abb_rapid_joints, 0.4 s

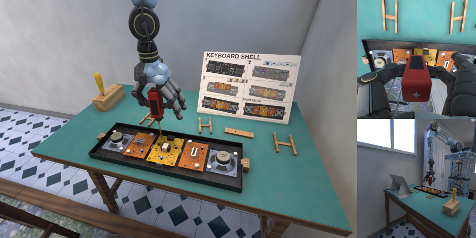R joints 13 60 5 124 40 -7 28, 522 -66 172, 2 -1 -100, 21 -98 1, 35, tips 0 -31 157, 30 94 176, 0 28 159, -30 95 176. Torso joints 910. Base. Camera 87 -413 523, 69 41 -60, 48 -88 -4
MoveAbsJ [12.5,60.3,4.8,124.2,39.6,-7.1,28.1], vmax, fine, tool0;
g_MoveTo 35.1;
Set_thumb [0.0,-30.8,156.8];
Set_index [30.3,93.9,176.2];
Set_middle [0.0,27.6,158.9];
Set_ring [-30.3,95.0,176.2];
Set_torso [910.3];
Set_base [0.0,0.0,0.0];

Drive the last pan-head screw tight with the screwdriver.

MoveAbsJ [12.6,60.7,4.9,124.1,39.6,-7.1,28.2], vmax, fine, tool0;
g_MoveTo 20.3;
Set_thumb [0.0,-15.5,151.1];
Set_index [30.3,94.0,176.2];
Set_middle [0.0,2.5,147.7];
Set_ring [-30.3,95.0,176.1];
